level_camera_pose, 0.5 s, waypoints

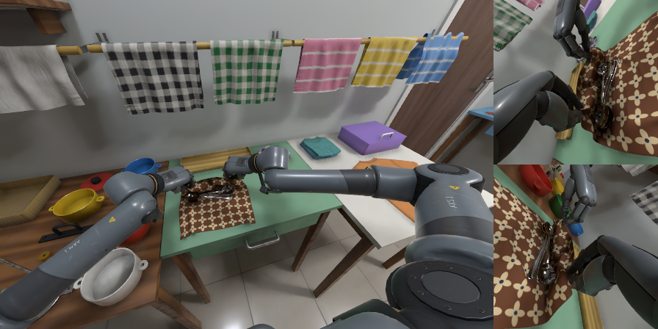R -55 458 469, -20 89 41, -95 -28 14, 0, tips 18 44 121, 24 58 124, 6 53 123, -14 42 57. L -223 460 419, -8 89 45, -70 27 -66, 0, tips 17 -43 121, 24 -57 124, 6 -51 122, -14 -43 57. Base. Head -17 40. Camera 1320, 0 64 77, 100 0 0
R486614367480589541405472514000t500500500i500500500m500500500r500500500 L444615355492589545430527434000t500500500i500500500m500500500r500500500 B500500500 E500500

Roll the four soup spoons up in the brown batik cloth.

R486615366479588542405471514000t502517492i499487495m500492496 L445616353492588546430528435000t503481492i499513495m500507496r500501501
